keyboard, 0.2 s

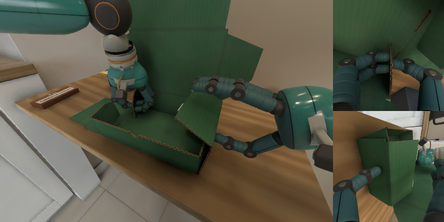R 88 158 172, -80 48 37, -43 -88 20, 94, tips 0 -23 141, 12 88 139, -12 88 139. L -89 213 319, 2 97 24, -100 1 4, 0, tips 0 11 128, 12 -5 129, -12 -4 129. Base. Head 12 35. Camera 240, 0 57 82, 100 0 0

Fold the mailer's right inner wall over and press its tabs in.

R> x3
